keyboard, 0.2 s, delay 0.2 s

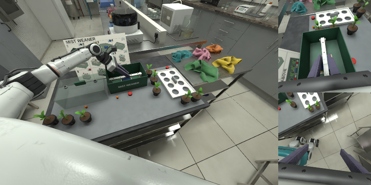R 389 96 24, 0 100 0, 96 0 -28, 128. L -84 444 519, 59 79 18, 29 0 -96, 24. Base. Head 16 52. Camera 530, 0 78 62, 100 0 0

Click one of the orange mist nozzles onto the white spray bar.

L> a4 r30 s12 k1 j3 z6
